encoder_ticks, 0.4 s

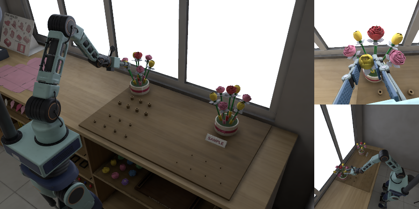R joints -15 36 1 111 21 -28 -23, 712 137 257, 86 6 -51, 15 -98 14, 35. Torso joints 433. Base. Camera -507 -971 1152, 65 47 -60, 56 -83 -3
1882,2462,2056,3311,2293,1733,1787,35,433,0,0,2048

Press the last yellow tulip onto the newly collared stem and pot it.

1899,2480,2075,3304,2291,1721,1778,29,434,0,0,2048
